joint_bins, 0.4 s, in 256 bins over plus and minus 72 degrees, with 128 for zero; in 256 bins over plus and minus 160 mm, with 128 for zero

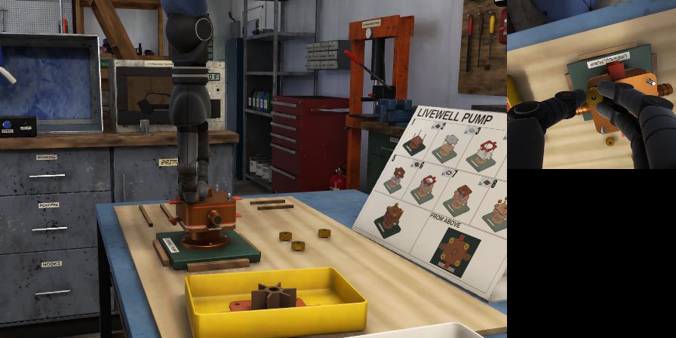R joints 117 22 -110 132 -67 12 136, 526 -15 135, 1 0 -100, 46 89 0, 12, tips 0 -18 176, 15 17 177, -15 17 178. Torso joints 656. Base. Camera 152 -927 331, 47 87 -16, 88 -47 1

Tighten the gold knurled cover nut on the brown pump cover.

127 128 130 128 126 128 179 0 128 128 128 128 128 128 128 128 128 127 128 128 128
